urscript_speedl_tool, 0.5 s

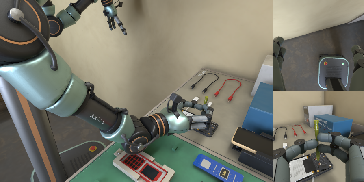R 200 311 426, 89 0 45, 45 -2 -89, 0, tips 0 -10 130, 12 6 131, -12 6 131. L -106 238 1104, 31 93 21, 55 0 -84, 126, tips 0 75 145, 12 -74 147, -12 -74 147. Base. Camera 398, 0 51 86, 100 0 0

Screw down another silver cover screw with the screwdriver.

speedl(in_tool([-0.004, -0.004, 0.001, 0.71, 0.00, 0.00]), a=5) # right
rq_move(255) # right
set_thumb([0.000, 0.000, 0.000]) # right
set_index([0.000, 0.000, 0.000]) # right
set_middle([0.000, 0.000, 0.000]) # right
speedl(in_tool([0.000, 0.001, 0.000, 0.00, 0.00, 0.00]), a=5) # left
rq_move(0) # left
set_thumb([0.000, 0.000, 0.000]) # left
set_index([0.000, 0.000, 0.000]) # left
set_middle([0.000, 0.000, 0.000]) # left
set_base([0.000, 0.000, 0.000])
